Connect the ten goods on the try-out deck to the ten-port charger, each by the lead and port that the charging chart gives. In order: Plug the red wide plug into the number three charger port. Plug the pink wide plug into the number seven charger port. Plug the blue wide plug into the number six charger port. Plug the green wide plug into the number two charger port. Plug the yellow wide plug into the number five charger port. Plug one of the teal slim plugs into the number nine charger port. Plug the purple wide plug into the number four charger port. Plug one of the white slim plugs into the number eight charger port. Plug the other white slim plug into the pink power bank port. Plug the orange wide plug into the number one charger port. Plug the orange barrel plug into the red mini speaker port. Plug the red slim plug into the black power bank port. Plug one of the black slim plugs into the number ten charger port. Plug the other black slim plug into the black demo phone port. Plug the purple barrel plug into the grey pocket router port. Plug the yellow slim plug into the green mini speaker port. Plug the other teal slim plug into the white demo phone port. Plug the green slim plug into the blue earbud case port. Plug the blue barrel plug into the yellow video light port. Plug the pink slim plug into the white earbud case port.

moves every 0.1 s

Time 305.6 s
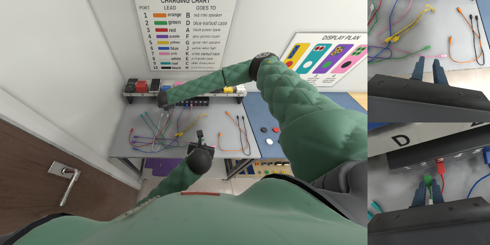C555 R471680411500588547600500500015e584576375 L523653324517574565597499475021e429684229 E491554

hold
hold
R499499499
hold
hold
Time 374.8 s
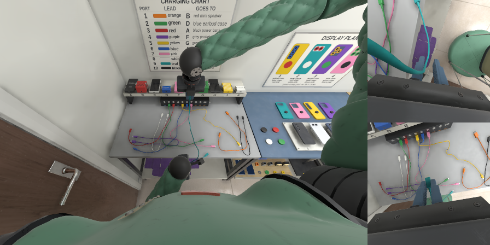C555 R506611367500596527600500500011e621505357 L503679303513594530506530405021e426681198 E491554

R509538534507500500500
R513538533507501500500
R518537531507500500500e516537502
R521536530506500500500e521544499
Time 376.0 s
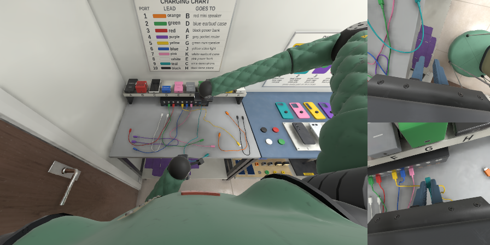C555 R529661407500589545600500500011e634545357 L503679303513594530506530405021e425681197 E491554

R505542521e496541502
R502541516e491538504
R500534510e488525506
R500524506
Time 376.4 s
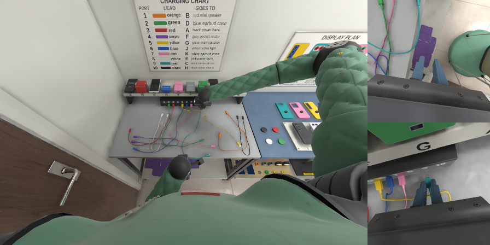C555 R530678413500589545600500500011e631559359 L503679303513594530506530405021e425681197 E491554

R500510502
hold
R499498499
hold
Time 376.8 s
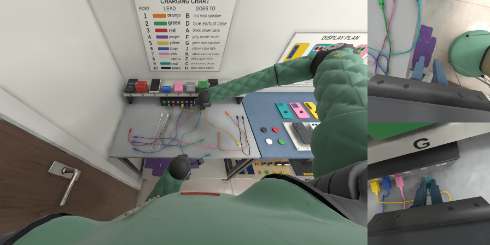C555 R530680414500589545600500500011e630561359 L503679303513594530506530405021e425681197 E491554

hold
hold
hold
R499498500
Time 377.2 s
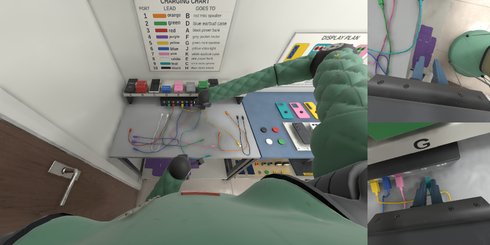C555 R530680414500589545600500500011e630561359 L503679303513594530506530405021e425681197 E491554

hold
hold
hold
hold
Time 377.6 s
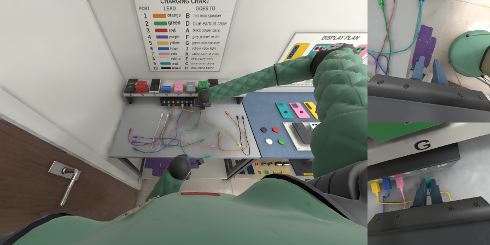C555 R530680414500589545600500500011e630561359 L503679303513594530506530405021e425681197 E491554

R499498503
R499498507
R499499507
R499499506
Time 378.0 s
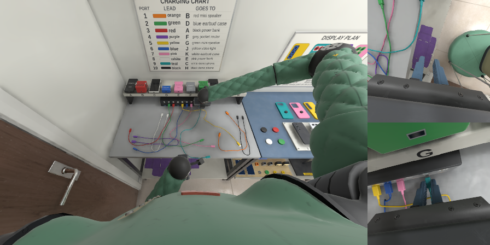C555 R530680417500589545600500500011e629561360 L503679303513594530506530405021e425681197 E491554

R499499506
R500499508
R500499509
R499499509
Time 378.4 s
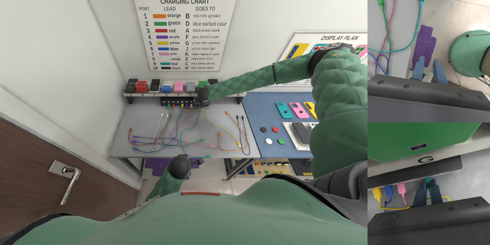C554 R530680419499590544600500500011e629561361 L503679304513594530506530405021e425681198 E491554

R499499506
hold
R499499503
R499499500e499499501
R499499499501500500500
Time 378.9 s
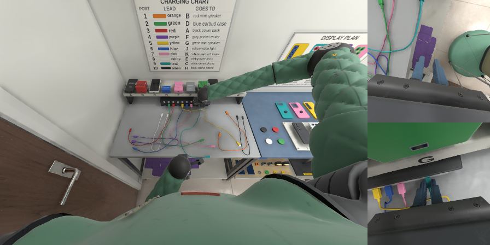C555 R530680419500590544600500500011e628560361 L503679304513594530506530405021e425681198 E491554

hold
hold
hold
R499499499500500500510
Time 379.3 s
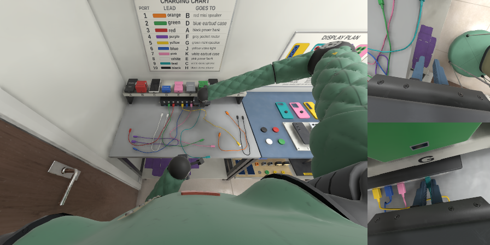C555 R530680418500590544600500500011e628560360 L503678303513594530506530405021e425681197 E491554

hold
hold
hold
R500491492
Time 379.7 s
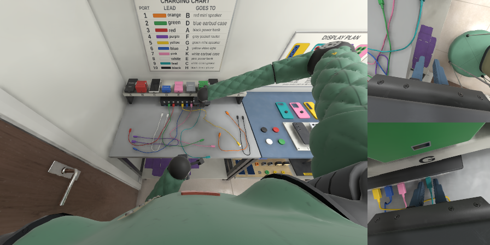C555 R530680418500590544600500500021e628560360 L503678303513594530506530405021e425681197 E491554

R500480482
R500472468500495500500
R499472455499488500500e521483487
R501479445497481499509e525487483
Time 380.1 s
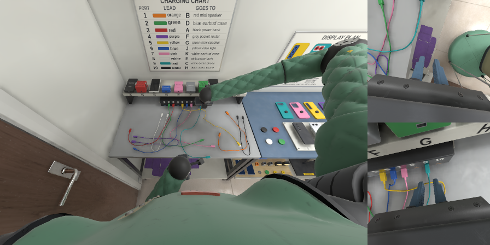C555 R530671406496590544600500508021e636555356 L503679303513594530506530405021e425681197 E491554

R502488441496475499500e531501476
R504497438495471499500e533506473
R505500439495468498500e532508472
R505500438495466497500e529510472
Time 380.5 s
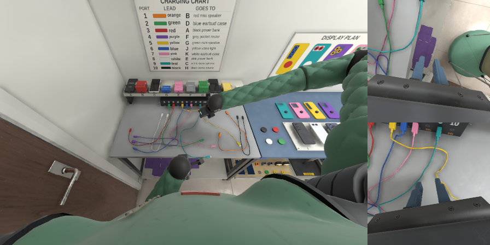C555 R532668381482593534588500547030e649556345 L503679303513594530506530405021e425681198 E491554

R505501439495465497500e525506475
R505501439496464496500e521505478
R505501438496464496500e516508480
R504503438496466495500e515513482
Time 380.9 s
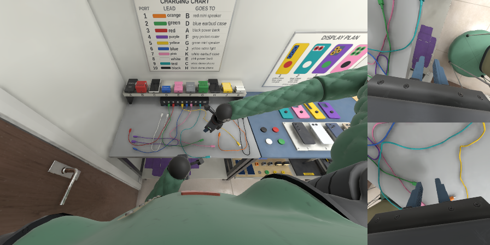C555 R534669355475595517553499585030e659559335 L502679304513594530506530405021e425681198 E491554

R505502439497468495500e512509486
R506502440498470496500e510512485
R505503442499473496500e508512489
R504508450499479496500e502514495
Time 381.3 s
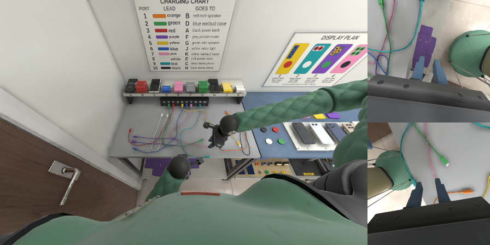C554 R537671330477597503511500599030e663565329 L502679304513594530506530405021e425681198 E491554

R502514465500486497500e500517497
R501514479500491499500e500516495
Re501507496
R500500498
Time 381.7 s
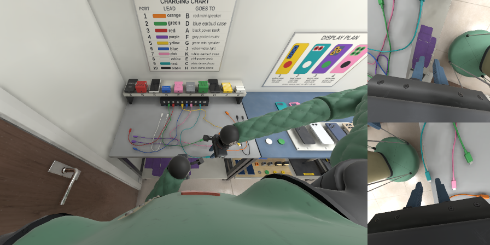C554 R538675320479598500496499600030e663570328 L502679304513594530506530405021e425681198 E491554

hold
R499499499
R496504499500499499497
R491512498500496499500
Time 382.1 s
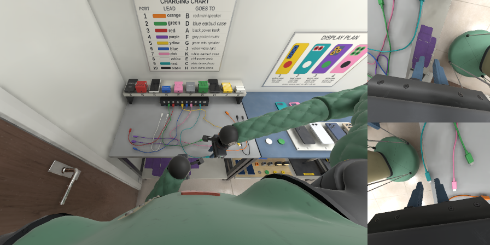C554 R537677320479598499495500600027e662571329 L502679304513594530506530405021e425681198 E491554

R490517498500495499500
R492518498500495499500
R495516499500497500500
R498512498
